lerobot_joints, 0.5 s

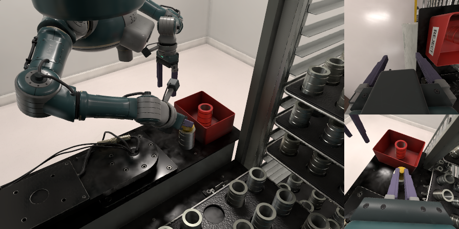R joints 30 78 -50 105 -62 42 -64, 345 -210 182, 33 67 -67, 90 -44 0, 12. L joints 55 18 -73 117 62 -102 134, 242 12 153, 0 -11 -99, 70 -71 7, 80. Torso joints 629. Camera 405 -831 701, -13 78 -62, 99 17 0
{"right_j1.pos": 30.2, "right_j2.pos": 78.2, "right_j3.pos": -50.3, "right_j4.pos": 105.3, "right_j5.pos": -61.6, "right_j6.pos": 42.2, "right_j7.pos": -63.8, "right_grip.pos": 15, "left_j1.pos": 54.8, "left_j2.pos": 18.2, "left_j3.pos": -72.8, "left_j4.pos": 117.3, "left_j5.pos": 61.5, "left_j6.pos": -102.1, "left_j7.pos": 134.1, "left_grip.pos": 100, "t1.pos": 628.6}

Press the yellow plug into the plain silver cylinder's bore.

{"right_j1.pos": 28.3, "right_j2.pos": 76.0, "right_j3.pos": -51.3, "right_j4.pos": 102.9, "right_j5.pos": -62.0, "right_j6.pos": 40.6, "right_j7.pos": -66.4, "right_grip.pos": 0, "left_j1.pos": 54.8, "left_j2.pos": 18.3, "left_j3.pos": -72.7, "left_j4.pos": 117.6, "left_j5.pos": 61.7, "left_j6.pos": -102.3, "left_j7.pos": 134.1, "left_grip.pos": 100, "t1.pos": 628.1}
